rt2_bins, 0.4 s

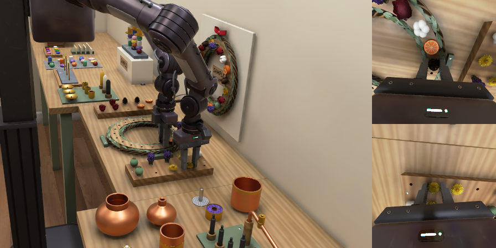R 390 -292 41, 0 0 -100, -98 -18 0, 30. L 362 -118 44, 0 0 -100, 10 -99 0, 26. Base. Camera -73 -1307 664, 37 84 -40, 93 -37 7

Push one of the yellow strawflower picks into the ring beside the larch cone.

0 128 128 128 128 128 128 255 128 128 122 128 128 127 254 128 128 128
